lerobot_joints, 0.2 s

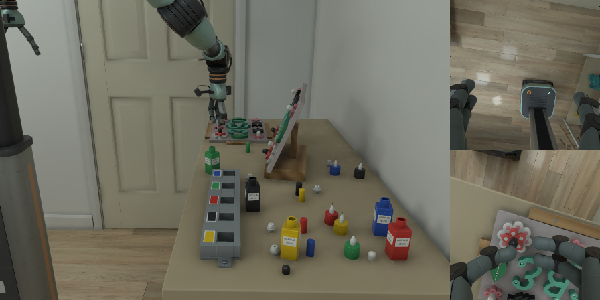R joints -6 43 68 46 -68 -31, 349 -558 52, 0 0 -100, 97 26 0, 19, tips 0 -19 130, 12 17 130, -12 17 130. L joints 35 -7 80 -6 -115 91, 579 186 286, 0 0 -100, 0 -100 0, 126, tips 0 75 145, 12 -74 147, -12 -74 147. Torso joints 930. Base. Camera -965 -503 420, 94 -6 -33, -6 -100 0
{"right_j1.pos": -5.5, "right_j2.pos": 42.9, "right_j3.pos": 67.8, "right_j4.pos": 46.4, "right_j5.pos": -68.5, "right_j6.pos": -30.9, "right_grip.pos": 15, "right_thumb_x.pos": 0.0, "right_thumb_y.pos": -18.8, "right_thumb_z.pos": 129.8, "right_index_x.pos": 11.5, "right_index_y.pos": 17.0, "right_index_z.pos": 130.3, "right_middle_x.pos": -11.5, "right_middle_y.pos": 17.2, "right_middle_z.pos": 130.4, "left_j1.pos": 35.1, "left_j2.pos": -7.0, "left_j3.pos": 79.7, "left_j4.pos": -6.4, "left_j5.pos": -114.9, "left_j6.pos": 91.4, "left_grip.pos": 100, "left_thumb_x.pos": 0.0, "left_thumb_y.pos": 75.1, "left_thumb_z.pos": 145.4, "left_index_x.pos": 11.5, "left_index_y.pos": -74.1, "left_index_z.pos": 146.5, "left_middle_x.pos": -11.5, "left_middle_y.pos": -74.1, "left_middle_z.pos": 146.5, "t1.pos": 930.2, "forward.pos": 0.0, "left.pos": 0.0, "turn_left.pos": 0.0}

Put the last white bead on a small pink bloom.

{"right_j1.pos": -11.6, "right_j2.pos": 45.0, "right_j3.pos": 75.2, "right_j4.pos": 48.2, "right_j5.pos": -67.7, "right_j6.pos": -28.1, "right_grip.pos": 15, "right_thumb_x.pos": 0.0, "right_thumb_y.pos": -19.2, "right_thumb_z.pos": 129.8, "right_index_x.pos": 11.5, "right_index_y.pos": 17.4, "right_index_z.pos": 130.3, "right_middle_x.pos": -11.5, "right_middle_y.pos": 17.1, "right_middle_z.pos": 130.4, "left_j1.pos": 35.0, "left_j2.pos": -7.0, "left_j3.pos": 79.9, "left_j4.pos": -6.4, "left_j5.pos": -114.9, "left_j6.pos": 91.4, "left_grip.pos": 100, "left_thumb_x.pos": 0.0, "left_thumb_y.pos": 75.2, "left_thumb_z.pos": 145.4, "left_index_x.pos": 11.5, "left_index_y.pos": -74.1, "left_index_z.pos": 146.5, "left_middle_x.pos": -11.5, "left_middle_y.pos": -74.1, "left_middle_z.pos": 146.5, "t1.pos": 930.2, "forward.pos": 0.0, "left.pos": 0.0, "turn_left.pos": 0.0}
